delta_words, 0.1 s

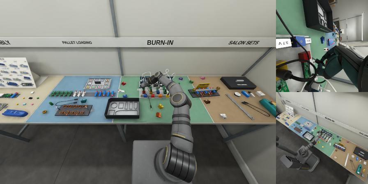R 43 638 634, -17 86 48, -94 0 -34, 2, tips 15 29 91, 15 47 92, 6 38 52. Base. Head 0 48. Camera 698, 0 74 67, 100 0 0

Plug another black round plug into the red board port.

R left 7 down 10 away 11 close 2t500508496i501492496m500500500 B500500500
